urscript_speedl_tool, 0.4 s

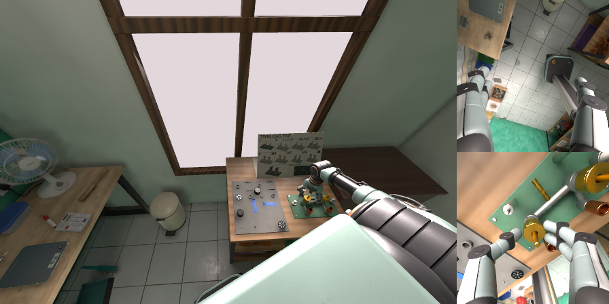R 434 774 401, 8 99 -6, 81 -10 -58, 34, tips 0 -26 145, 12 24 147, -12 26 146. L -553 340 26, 0 100 2, 90 -1 43, 126, tips 0 75 145, 12 -74 147, -12 -74 147. Base. Head -26 46. Camera 862, 0 72 70, 100 0 0

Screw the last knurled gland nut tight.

speedl(in_tool([-0.005, 0.003, -0.014, -0.01, 0.23, -2.15]), a=5) # right
rq_move(181) # right
set_thumb([0.000, -0.003, 0.000]) # right
set_index([0.000, 0.005, 0.000]) # right
set_middle([0.000, 0.000, 0.000]) # right
speedl(in_tool([0.000, 0.000, 0.000, 0.00, 0.00, 0.00]), a=5) # left
rq_move(0) # left
set_thumb([0.000, 0.000, 0.000]) # left
set_index([0.000, 0.000, 0.000]) # left
set_middle([0.000, 0.000, 0.000]) # left
set_base([0.000, 0.000, 0.000])
set_head([0.00, 0.00])
